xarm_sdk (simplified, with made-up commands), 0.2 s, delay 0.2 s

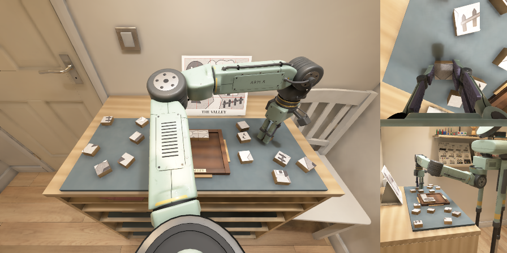R 624 -303 40, 0 0 -100, -53 85 0, 39. Base. Head 0 45. Camera 238 0 467, 71 0 -70, 0 -100 0
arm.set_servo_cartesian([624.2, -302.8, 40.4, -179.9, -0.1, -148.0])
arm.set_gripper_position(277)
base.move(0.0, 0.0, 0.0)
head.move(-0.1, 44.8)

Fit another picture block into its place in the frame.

arm.set_servo_cartesian([624.2, -302.8, 53.5, -179.9, -0.2, -148.0])
arm.set_gripper_position(220)
head.move(-0.1, 44.9)
